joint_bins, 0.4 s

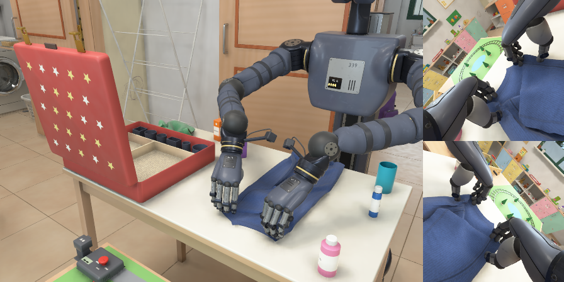R joints 71 17 -74 61 59 -54 18, 706 -55 18, 0 0 -100, 89 45 0, 32, tips 15 23 125, 21 70 126, 4 70 125, -13 71 122, -27 73 109. L joints 79 21 -90 61 68 -47 24, 715 87 18, 0 0 -100, -92 39 0, 31, tips 15 -24 124, 21 -70 126, 4 -70 125, -13 -71 121, -28 -73 109. Torso joints 581. Base. Camera 1358 400 533, -72 -58 -38, -63 78 0

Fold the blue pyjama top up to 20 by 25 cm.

127 127 128 126 128 129 127 83 128 128 128 128 128 128 128 128 128 128 128 128 128 128 128 127 127 128 126 129 129 126 84 128 129 129 128 128 128 128 128 128 128 128 128 128 128 128 128 128 128 128
